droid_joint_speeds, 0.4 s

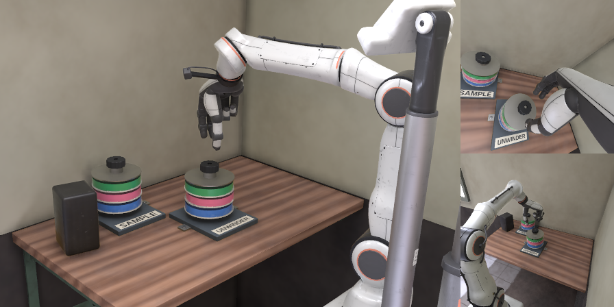R joints -11 -7 96 -48 75 26, 585 23 253, 1 -1 -100, 86 -51 1, 71, tips 20 21 177, 34 113 178, 9 112 178, -14 59 91, -31 55 84. Torso joints 320. Base. Camera -502 1082 757, 65 -68 -34, -71 -70 2

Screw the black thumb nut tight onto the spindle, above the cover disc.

[-0.03, -0.02, -0.07, -0.04, 0.12, -0.06, 0.48, 0.000, 0.000, 0.000, 0.000, 0.000, 0.000, 0.000, 0.000, 0.000, 0.000, 0.000, 0.002, 0.000, 0.000, 0.000, 0.000, 0.000, 0.000, 0.000]
